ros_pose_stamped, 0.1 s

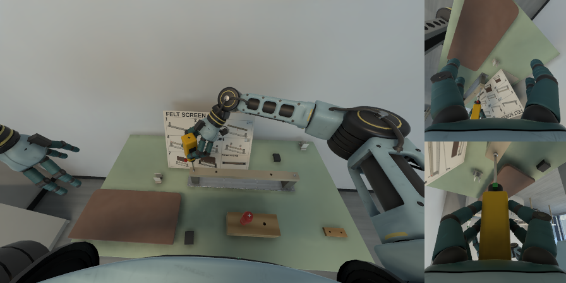R 417 96 263, -33 58 -74, -86 -51 -1, 35, tips 18 -26 130, 19 26 131, -19 26 130, -19 -25 131. L 301 430 312, 11 -14 -98, 82 58 0, 112, tips 19 66 131, 19 -66 131, -19 -66 131, -19 66 131. Base. Camera 127 6 678, 63 3 -78, 5 -100 0
right_pose: {position: {x: 0.4172, y: 0.0964, z: 0.2634}, orientation: {x: -0.811, y: 0.460, z: 0.310, w: 0.185}}
right_gripper: {position: 0.0352}
right_thumb: {thumb_x: 0.0182, thumb_y: -0.0258, thumb_z: 0.1304}
right_index: {index_x: 0.0186, index_y: 0.0256, index_z: 0.1306}
right_middle: {middle_x: -0.0186, middle_y: 0.0264, middle_z: 0.1305}
right_ring: {ring_x: -0.0186, ring_y: -0.0251, ring_z: 0.1310}
left_pose: {position: {x: 0.3010, y: 0.4298, z: 0.3118}, orientation: {x: 0.457, y: 0.885, z: -0.040, w: 0.080}}
left_gripper: {position: 0.1117}
left_thumb: {thumb_x: 0.0186, thumb_y: 0.0661, thumb_z: 0.1310}
left_index: {index_x: 0.0186, index_y: -0.0661, index_z: 0.1311}
left_middle: {middle_x: -0.0186, middle_y: -0.0661, middle_z: 0.1310}
left_ring: {ring_x: -0.0186, ring_y: 0.0661, ring_z: 0.1310}
base: {forward: 0.0000, left: 0.0000, turn_left: 0.000}

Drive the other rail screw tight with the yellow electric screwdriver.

right_pose: {position: {x: 0.4174, y: 0.0964, z: 0.2578}, orientation: {x: -0.812, y: 0.461, z: 0.308, w: 0.183}}
right_gripper: {position: 0.0203}
right_thumb: {thumb_x: 0.0183, thumb_y: -0.0017, thumb_z: 0.1223}
right_index: {index_x: 0.0186, index_y: -0.0113, index_z: 0.1136}
right_middle: {middle_x: -0.0186, middle_y: -0.0096, middle_z: 0.1145}
right_ring: {ring_x: -0.0186, ring_y: 0.0103, ring_z: 0.1147}
left_pose: {position: {x: 0.3016, y: 0.4298, z: 0.3119}, orientation: {x: 0.457, y: 0.885, z: -0.040, w: 0.080}}
base: {forward: -0.0001, left: -0.0001, turn_left: 0.000}
